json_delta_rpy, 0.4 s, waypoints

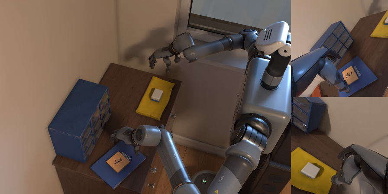R 522 -265 965, 0 -1 -100, 100 -6 0, 60, tips 17 8 124, 27 85 125, 6 85 125, -16 85 121. L 516 218 963, 5 3 -100, -92 40 -4, 91, tips 17 7 123, 28 -100 125, 6 -101 125, -17 -100 121. Camera 226 942 2187, 19 -62 -76, -95 -32 3

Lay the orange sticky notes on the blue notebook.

{"right": {"position": {"x": 0.3, "y": -0.1, "z": -0.7}, "thumb": {"thumb_x": 0.1, "thumb_y": -0.3, "thumb_z": 0.0}, "index": {"index_x": 0.2, "index_y": -0.2, "index_z": -0.1}, "middle": {"middle_x": 0.0, "middle_y": 0.2, "middle_z": 0.0}, "ring": {"ring_x": -0.3, "ring_y": 0.2, "ring_z": 0.0}}, "left": {"position": {"x": -6.9, "y": 0.3, "z": 15.9}, "rotation": {"roll": 0.0, "pitch": 0.3, "yaw": 0.5}, "grip": 0.94, "thumb": {"thumb_x": -0.3, "thumb_y": -0.4, "thumb_z": 0.0}, "index": {"index_x": 0.3, "index_y": 0.9, "index_z": 0.0}, "middle": {"middle_x": 0.0, "middle_y": -0.4, "middle_z": 0.0}}}
